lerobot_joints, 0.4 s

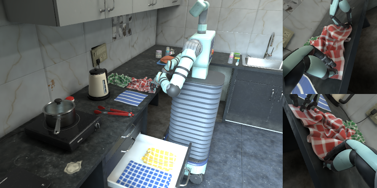R joints 33 36 -73 117 30 -82 86, 332 -46 833, 0 0 -100, 90 44 0, 0, tips 13 36 103, 18 46 105, 4 45 104. L joints 8 47 -49 125 27 -57 46, 321 123 843, 11 -8 -99, -79 59 -13, 5, tips 13 -30 105, 18 -47 107, 3 -49 105. Torso joints 333. Base. Camera -199 1626 1597, 34 -82 -45, -92 -40 2
{"right_j1.pos": 33.3, "right_j2.pos": 36.4, "right_j3.pos": -72.8, "right_j4.pos": 117.4, "right_j5.pos": 29.9, "right_j6.pos": -82.3, "right_j7.pos": 86.4, "right_grip.pos": 0, "right_thumb_x.pos": 13.3, "right_thumb_y.pos": 35.6, "right_thumb_z.pos": 103.4, "right_index_x.pos": 18.1, "right_index_y.pos": 46.1, "right_index_z.pos": 105.0, "right_middle_x.pos": 4.1, "right_middle_y.pos": 44.9, "right_middle_z.pos": 103.8, "left_j1.pos": 8.0, "left_j2.pos": 46.6, "left_j3.pos": -49.0, "left_j4.pos": 124.8, "left_j5.pos": 26.8, "left_j6.pos": -57.3, "left_j7.pos": 46.1, "left_grip.pos": 6, "left_thumb_x.pos": 12.8, "left_thumb_y.pos": -30.1, "left_thumb_z.pos": 104.8, "left_index_x.pos": 17.8, "left_index_y.pos": -47.1, "left_index_z.pos": 106.8, "left_middle_x.pos": 3.2, "left_middle_y.pos": -48.6, "left_middle_z.pos": 105.4, "t1.pos": 333.4, "forward.pos": 0.0, "left.pos": 0.0, "turn_left.pos": 0.0}

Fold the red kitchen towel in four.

{"right_j1.pos": 33.3, "right_j2.pos": 36.3, "right_j3.pos": -72.8, "right_j4.pos": 117.3, "right_j5.pos": 29.9, "right_j6.pos": -82.1, "right_j7.pos": 86.3, "right_grip.pos": 0, "right_thumb_x.pos": 16.6, "right_thumb_y.pos": 61.9, "right_thumb_z.pos": 88.8, "right_index_x.pos": 16.8, "right_index_y.pos": 27.3, "right_index_z.pos": 95.7, "right_middle_x.pos": 4.3, "right_middle_y.pos": 38.3, "right_middle_z.pos": 100.7, "left_j1.pos": 1.8, "left_j2.pos": 44.0, "left_j3.pos": -46.7, "left_j4.pos": 125.6, "left_j5.pos": 17.4, "left_j6.pos": -54.8, "left_j7.pos": 48.4, "left_grip.pos": 22, "left_thumb_x.pos": 12.7, "left_thumb_y.pos": -23.1, "left_thumb_z.pos": 104.7, "left_index_x.pos": 17.8, "left_index_y.pos": -55.2, "left_index_z.pos": 104.9, "left_middle_x.pos": 3.1, "left_middle_y.pos": -54.9, "left_middle_z.pos": 105.1, "t1.pos": 333.4, "forward.pos": 0.0, "left.pos": 0.0, "turn_left.pos": 0.0}
